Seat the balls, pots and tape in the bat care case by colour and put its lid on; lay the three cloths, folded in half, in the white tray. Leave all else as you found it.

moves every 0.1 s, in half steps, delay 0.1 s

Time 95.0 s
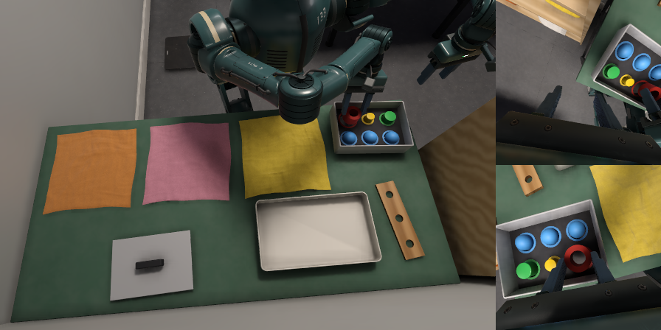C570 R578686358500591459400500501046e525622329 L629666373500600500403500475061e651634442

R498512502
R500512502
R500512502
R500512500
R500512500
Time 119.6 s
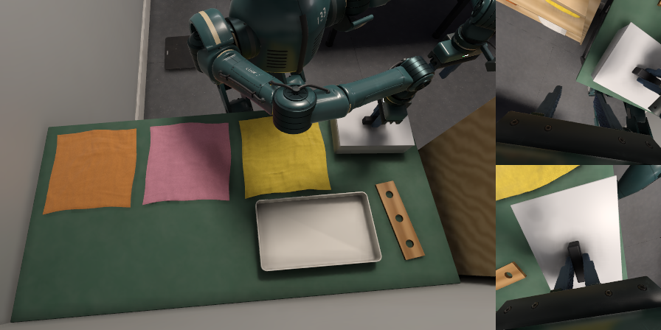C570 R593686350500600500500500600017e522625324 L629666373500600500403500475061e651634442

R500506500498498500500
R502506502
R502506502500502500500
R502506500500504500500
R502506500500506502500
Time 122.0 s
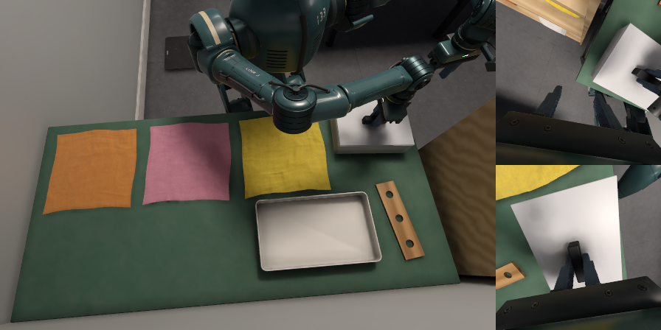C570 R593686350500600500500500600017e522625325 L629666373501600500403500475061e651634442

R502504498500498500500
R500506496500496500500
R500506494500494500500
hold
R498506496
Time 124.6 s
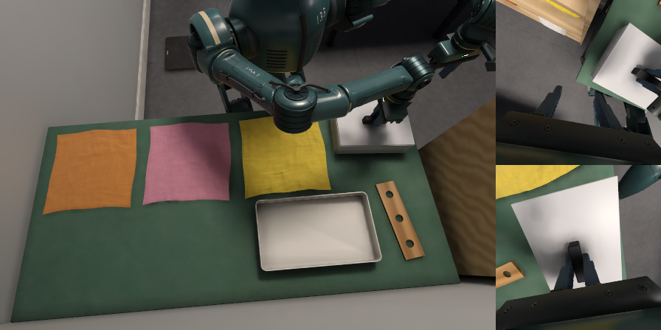C570 R593686350500600500498500600017e523625325 L628666373501600500403500475061e651634442

R502506492
R502506492
R500506492
R498504496
R496506496
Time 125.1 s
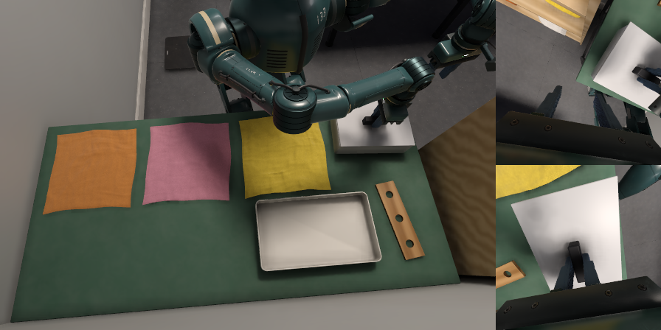C570 R593686349500600500498500600017e522625325 L629666373500600500403500475061e651634442

hold
R494506496
R496506498
R498506500
hold
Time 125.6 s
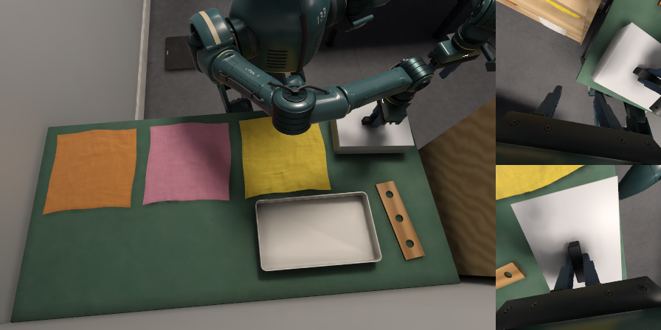C570 R593686349500600500498500600017e522625324 L629666373500600500403500475061e651634442

R500506502
R502506502
hold
R502506504
R502506504
R504506504498502500500
R502506502500506500500
R502506500500506500500
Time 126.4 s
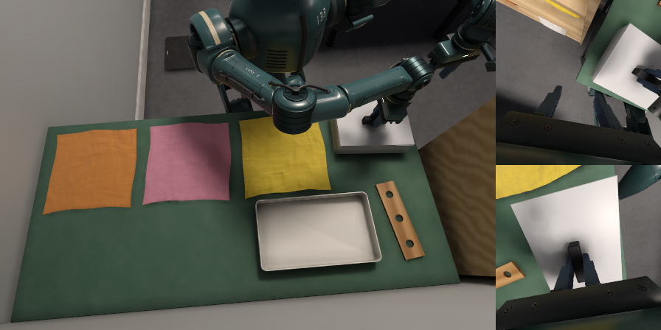C570 R593686350500600500499500600017e522625325 L629666373501600500403500475061e651634442

R500506498500502500500
hold
R498506496
R498506496500498500500
R500506496500496500500
R498506496
R498506498498502500500
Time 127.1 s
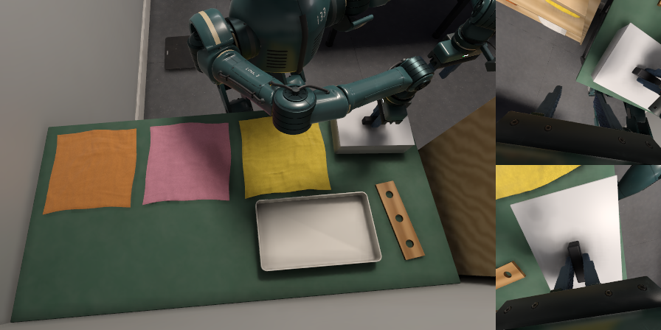C570 R593686350500600500498500600017e522625324 L629666373500600500403500475061e651634442

R498506500
hold
R500504500500504502500
R500504502
R500506504500500500500
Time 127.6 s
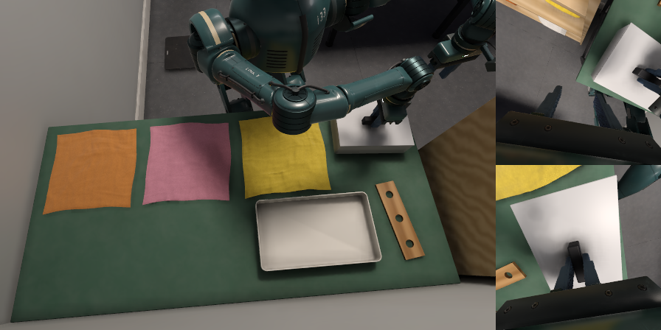C570 R593686350500600500500500600017e522625324 L629666373500600500403500475061e651634442

R500506502500494500500
R502506502
R502506502498500500500
R502506500
R502506498500502500500
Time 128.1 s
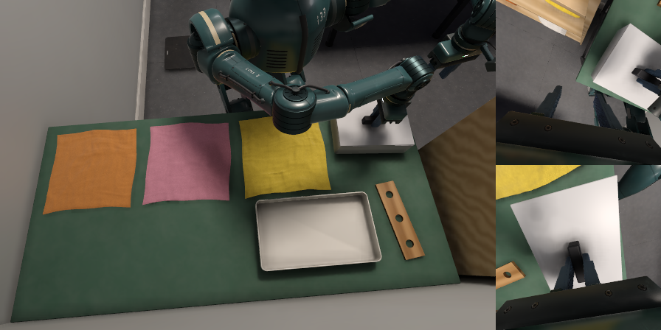C570 R593686350500600500499500600017e522625325 L629666373501600500403500475061e651634442

R504506498500504500500
R502506498
R500506496500500502500
R500506494500496500500
R498504496
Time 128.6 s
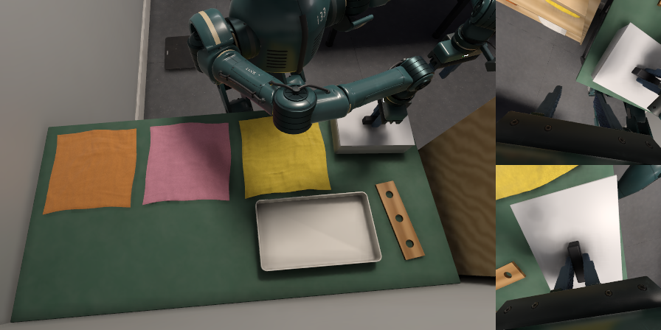C570 R593686350500600500500500600017e522625325 L629666373500600500403500475061e651634442

R496506498
hold
R496506498
R496506500
R496506502
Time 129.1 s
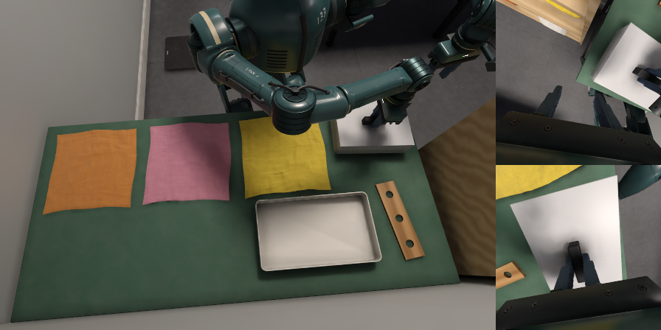C570 R593686349500600500498500600017e522625324 L629666373500600500403500475061e651634442

R498506502498502502500
R498506504498506502500
R500506506
R502506504500502500500
R502506502500498500500
R502504504
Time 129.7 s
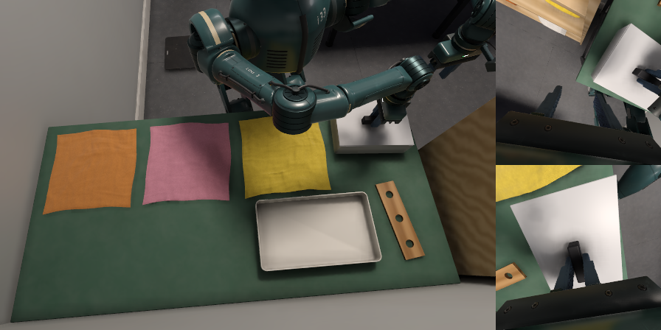C570 R593686350500600500500500600017e522625325 L629666373500600500403500475061e651634442

R504506502500496500500
R506506500500496500500
hold
hold
L498504500496504500500
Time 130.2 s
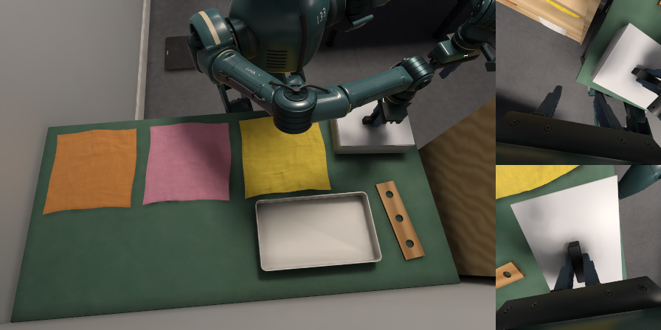C570 R593686350500600500499500600017e523625325 L629666373501600500403500475061e651634442

L494510500490508499500
L490514499484512499500
L488518499480516499500
L488520499478518499500
L486520501478518501500
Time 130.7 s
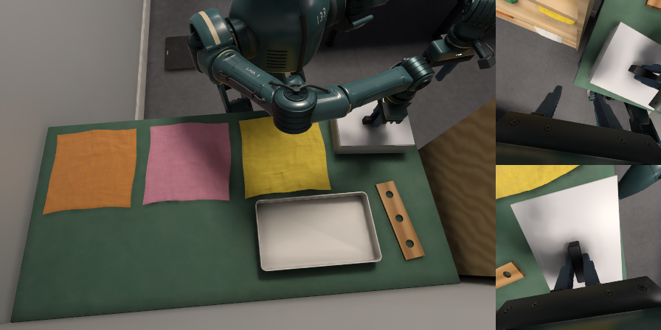C570 R593686350500600500499500600017e523625325 L626668373501599489401499483061e650636447

L486520501478518501500
L486520499478518499500
L486520499478518499500
L484520501478518499500
L486518501478518499500
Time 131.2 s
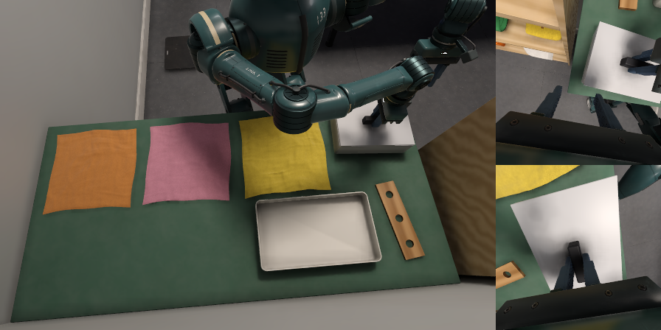C570 R593686350500600500499500600017e523625325 L623673373498596472400498498061e647641459

L486518501478518501500
L486516499480516501500
L488514499484514499500
L492510502488510499500
L496508502492508500500
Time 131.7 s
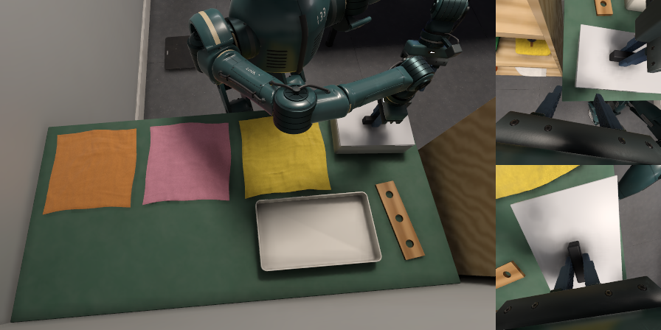C570 R593686350500600500499500600017e523625325 L618678373492588454401499515061e642644470

L498504500
hold
hold
hold
R500500500500500500500
hold
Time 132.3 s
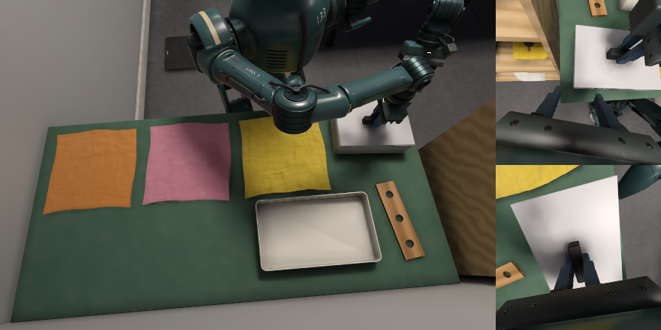C570 R593686350500600500499500600017e523625325 L618679373491587451402500519061e640645472

hold
hold
R502500500500500500528
hold
hold
hold
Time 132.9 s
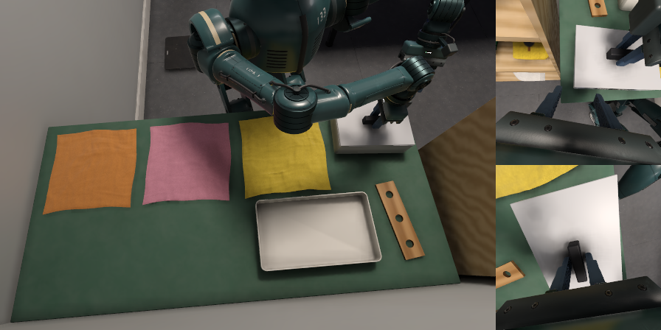C570 R594686350500600500499500600031e523625325 L618679373491587451402500519061e640645472

hold
hold
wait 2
R500490500500502500505 L504496496504504498490
R500478500 L508488492510508497500
R500460500 L515480487518512495500
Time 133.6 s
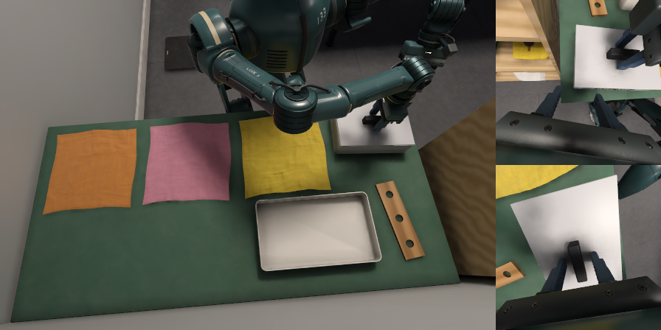C570 R594685350500600500499500600050e523625325 L618678373491587452402500520058e641645472

R494448500 L515474483522516495500
R484450495500498500500 L511474479526518493500
R472462493500494500500 L503476478524518493500
R457480488500492500500 L491482477521522491500
R445492483500490500500 L479490479512526493500
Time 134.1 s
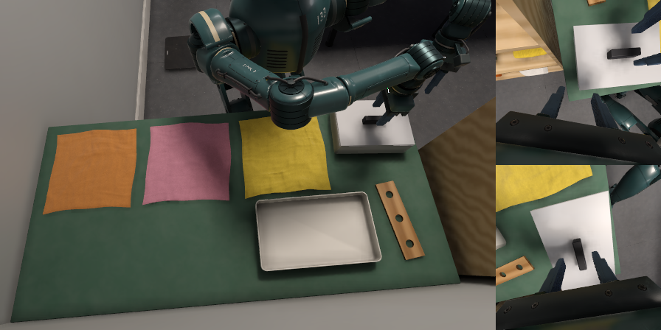C570 R591674349500600500498500600050e519619324 L621673369490595471406500533051e649640454

R439500481500490500500 L465498478508528492500
R439502481500490502500 L453502477506528492500
R437502481500490502500 L447502475506530492500
R437502481500490500500 L447504473506530494500
R439502481500490500500 L447504473506530494500e498480428
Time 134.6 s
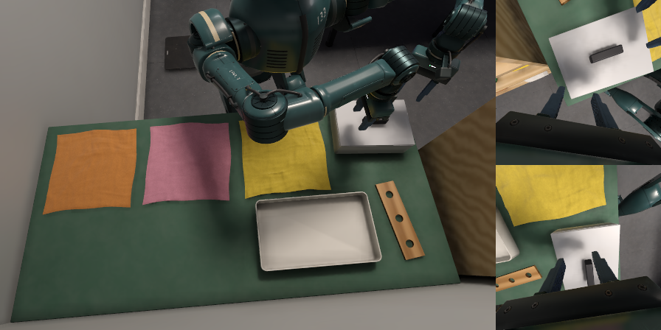C570 R575673344500600500489500599050e506618315 L611672363491598482417503556051e652635437

R439502481500490502500 L447504475506530492500e494476428
R437502481500490502500 L447502475506530492500
R437502481500488500500 L447504475506532494500
R437502481500490500500 L449504473506530494500
R439502481500490502500 L449504475506530492500
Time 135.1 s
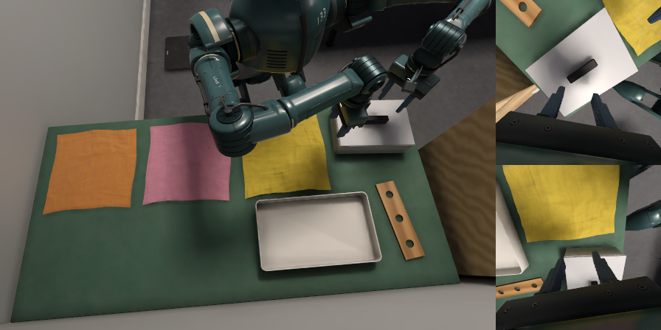C570 R559674339501600500479500598050e490619309 L598673356493599491436503577051e650631418

R439502481500490502500 L447502475506530492500
R439502481500490500500 L447502475506530494500
R445500483500492500500 L455502478506526494500
R455500486500492500500e450500499 L463502482504522496500
R466500490500494502500 L473502487502516496500
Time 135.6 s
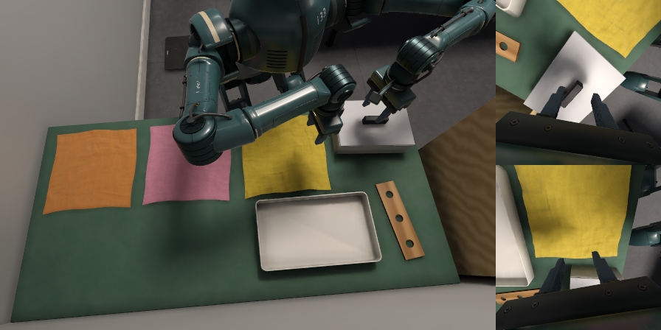C570 R543674334501600500471500596050e473622306 L584673350498600498458501591051e644628399

R478502493500496502500 L480502491502512498500
R488502497
L498500498
hold
hold
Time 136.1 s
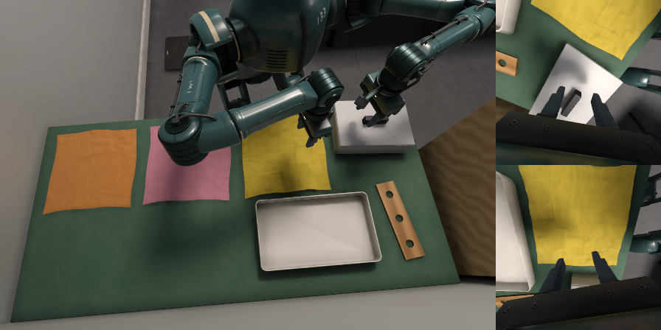C570 R538675333500600500468500595050e467622306 L580674348500600500467500594051e641627393

B500500499
B499497490
B498491473
B496485455
B495481443
B494480438
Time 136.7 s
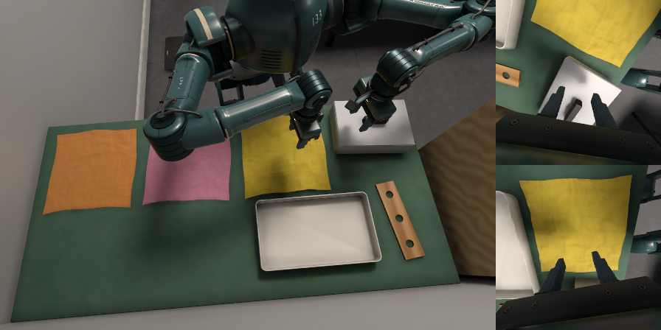C570 R529675331500600500474500597050e457622309 L572674343499600500474500596051e635627384

B495482442
B496485453
B497490469
hold
L502500500
